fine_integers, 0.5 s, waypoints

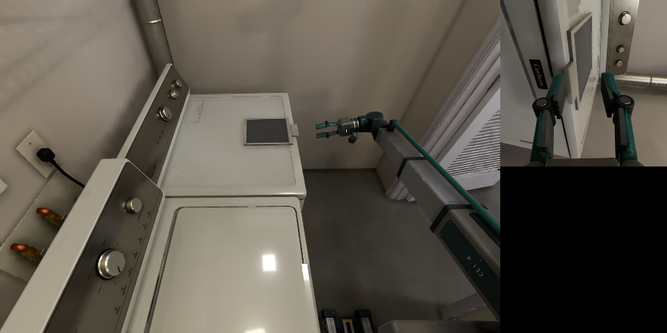R 890 227 970, 4 97 -22, 0 22 98, 40. Base. Camera 33 517 1669, 68 2 -74, 0 -100 -2
88975,22705,96982,390,24331,19429,3981,0,0,0

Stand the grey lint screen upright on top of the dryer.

90804,22744,96921,495,24118,19470,3983,-27,1,0
